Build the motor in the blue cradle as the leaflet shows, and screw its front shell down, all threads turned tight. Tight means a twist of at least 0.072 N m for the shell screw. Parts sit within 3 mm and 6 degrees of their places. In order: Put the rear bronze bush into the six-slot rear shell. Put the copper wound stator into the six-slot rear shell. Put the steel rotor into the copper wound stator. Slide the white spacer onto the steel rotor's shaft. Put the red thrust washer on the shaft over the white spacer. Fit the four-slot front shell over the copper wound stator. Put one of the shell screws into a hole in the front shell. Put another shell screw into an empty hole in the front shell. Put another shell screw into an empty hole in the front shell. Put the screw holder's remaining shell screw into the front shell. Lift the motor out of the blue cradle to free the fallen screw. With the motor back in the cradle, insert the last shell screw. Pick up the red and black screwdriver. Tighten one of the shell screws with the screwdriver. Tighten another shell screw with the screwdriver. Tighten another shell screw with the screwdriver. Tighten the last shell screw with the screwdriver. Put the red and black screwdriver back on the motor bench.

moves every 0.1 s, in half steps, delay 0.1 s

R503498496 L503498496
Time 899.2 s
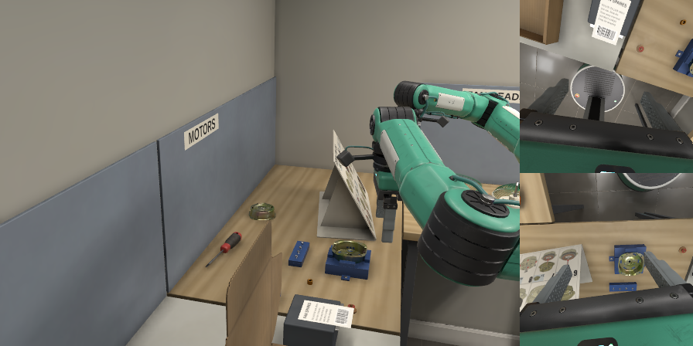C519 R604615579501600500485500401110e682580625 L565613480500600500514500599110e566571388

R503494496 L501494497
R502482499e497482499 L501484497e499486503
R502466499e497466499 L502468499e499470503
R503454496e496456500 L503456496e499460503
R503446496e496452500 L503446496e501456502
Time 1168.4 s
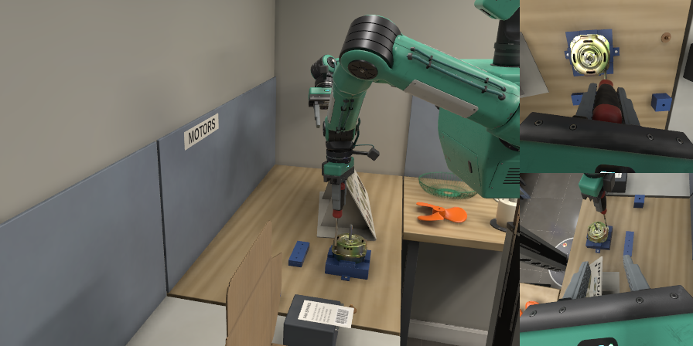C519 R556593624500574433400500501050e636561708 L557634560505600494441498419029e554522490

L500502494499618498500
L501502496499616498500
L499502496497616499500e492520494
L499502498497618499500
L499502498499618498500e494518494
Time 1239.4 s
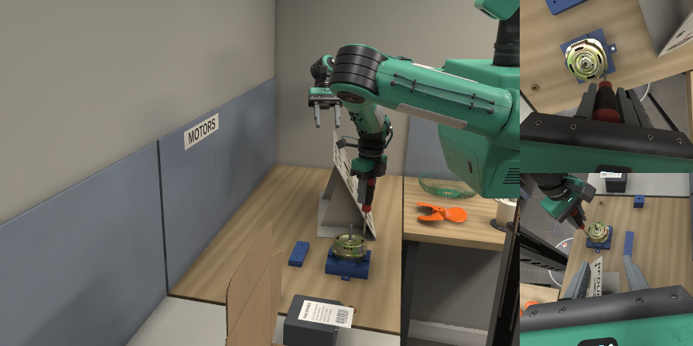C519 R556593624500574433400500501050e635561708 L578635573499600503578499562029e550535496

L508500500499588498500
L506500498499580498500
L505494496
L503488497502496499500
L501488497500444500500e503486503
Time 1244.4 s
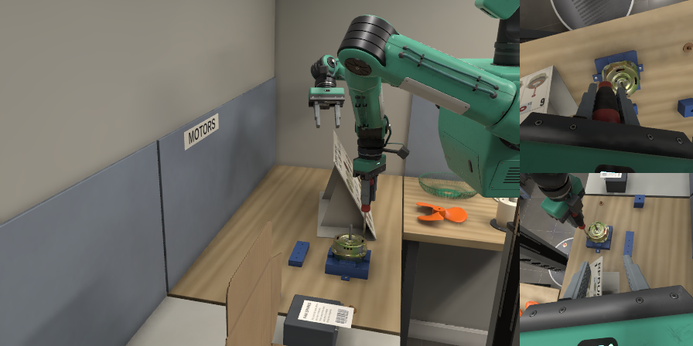C519 R556593624500574433400500501050e635561708 L580635571504600496437499422029e556522504

L503476497501502502500
L501450497501538502500
L502432499503574501500
L502422499504596501500
L499422496504604501500
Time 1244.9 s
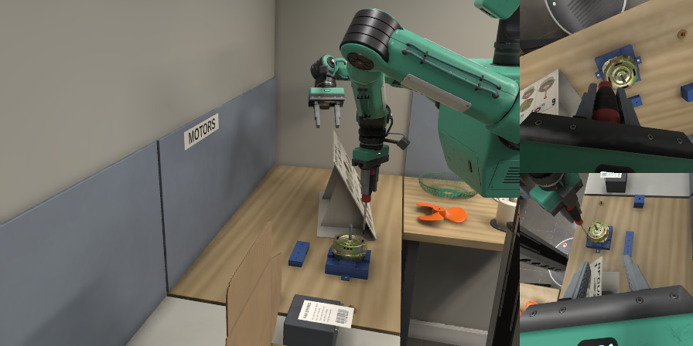C519 R556593624500574433400500501050e635561708 L580626571502600496421499439029e557519499

L489436485503600510500
L475458474502594518500e508480458
L463480463503586529500
R504498492 L455494456507580536500
R503504470 L450498453516580537500
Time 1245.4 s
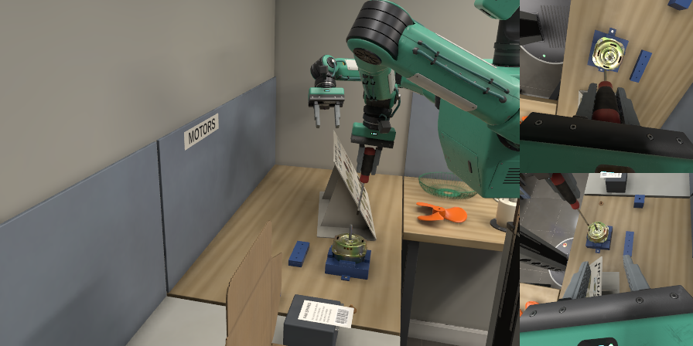C519 R556593624500574433400500501050e635561708 L573612565484599504407483532029e558513482

R502510441 L450498455522580535500e506510387
R500514412 L454498454526578530500e512524366
R500518395 L459496456529578526500e521542353
R502520394 L465496461530574522500e532544356
R503518403 L470498463530572516500e543522384
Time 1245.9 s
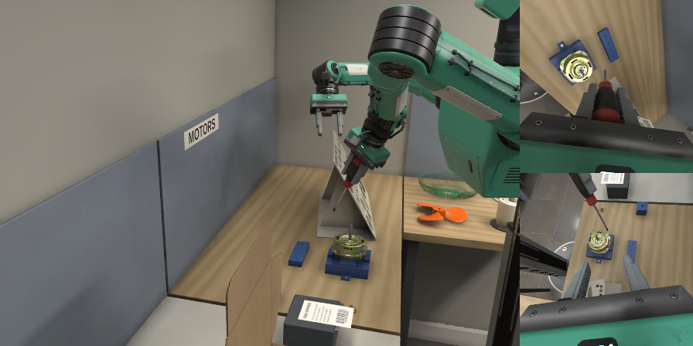C519 R556597607500574433400500501050e624563706 L561612555473587541454451574029e561519452

R505514423 L481498472524556509500e540492433
R504510446 L489494485516534505500e527472479
R504508459 L498496492509522503500e516464505
R502506460 L494496494509516503500e510474505
R503506457 L491498490509516503500e504512480
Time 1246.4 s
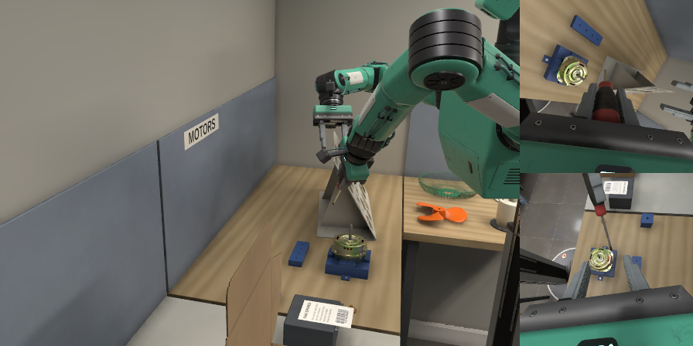C519 R556601587499574433400500501050e608565701 L556611548491574566492433574029e570517436

R502510439 L496498489507514502500e501534468
R501516411 L501498491504508501500e500528479
R501522397
R502526399
R501528411
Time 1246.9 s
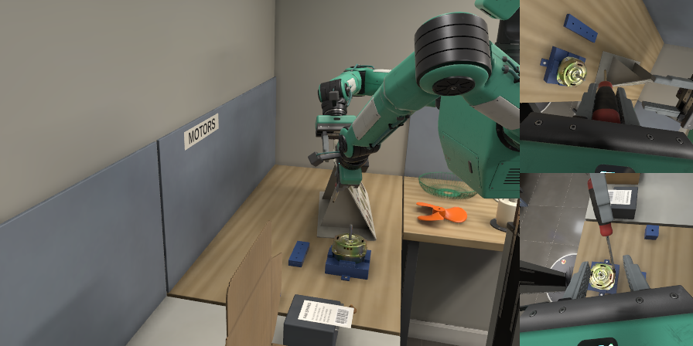C519 R555605568500574433400500501050e590567691 L554611546496571571500429571029e571520432

R504536434e444516448
R504536453e463516461
R502530466e472514471
R502522479
hold
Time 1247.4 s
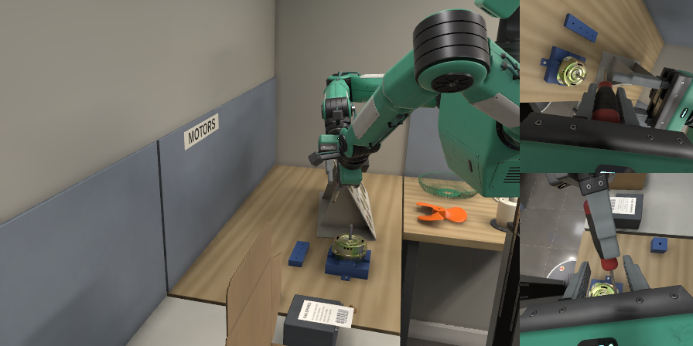C519 R555615550500574433400500501050e574572677 L554611547496571571500429571029e571520432

R504498499500500500460
R504498501500500500460
R502498499500500500460
R506498498500500500473
hold
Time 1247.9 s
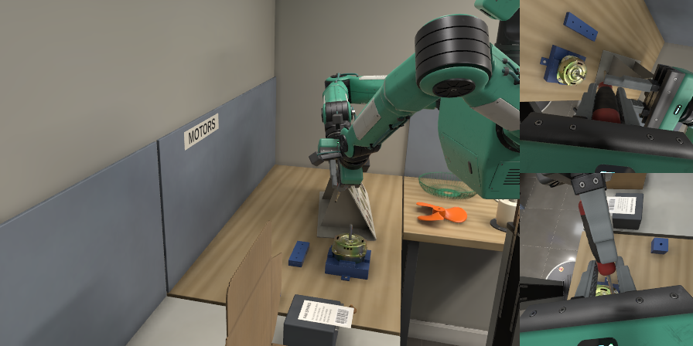C519 R555616549499574433400500501027e574572677 L554611547497571571500429571029e571520432

hold
hold
hold
Re497486499
Re495466497
Re492450494
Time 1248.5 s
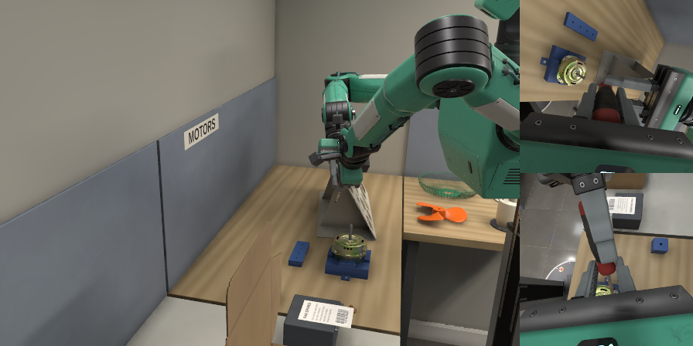C519 R555616549499574433400500501027e574571677 L554611547497571571500429571029e571520432

Re489440493
Re492436494
Re492438488
Re493438485
Re494442487
